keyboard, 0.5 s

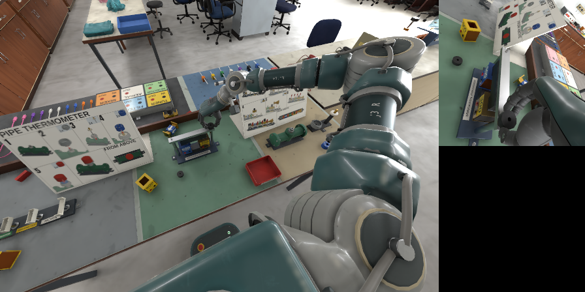R -40 488 420, 0 100 1, -100 0 -1, 25, tips 15 24 124, 24 64 126, 7 64 126, -10 40 66, -22 39 60. Base. Head -24 57. Camera 656, 0 84 54, 100 0 0

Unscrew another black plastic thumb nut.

> q1 x18 thumb 2 20 -5 index -1 -6 -3 middle -1 -5 -4 ring 0 0 -3 little 1 0 -3
